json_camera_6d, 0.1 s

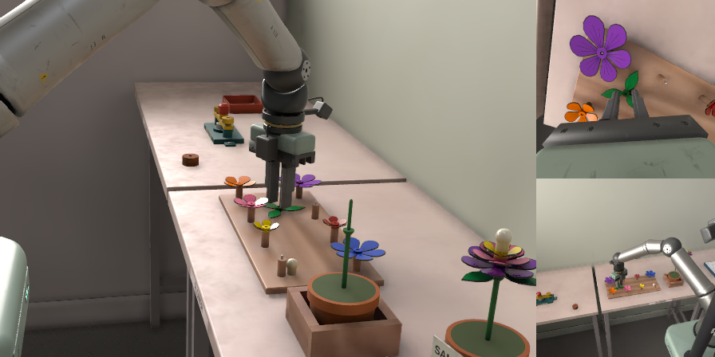R 18 33 1244, -5 95 32, 68 26 -68, 22. Camera 1312, 4 -95 -32
{"arm": {"position": [0.018, 0.033, 1.244], "rotation": [0.728, -0.187, 0.659, 0.684, 0.265, -0.680], "gripper": 0.022}}

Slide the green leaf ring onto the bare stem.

{"arm": {"position": [0.018, 0.039, 1.246], "rotation": [0.728, -0.190, 0.658, 0.684, 0.264, -0.680], "gripper": 0.022}}
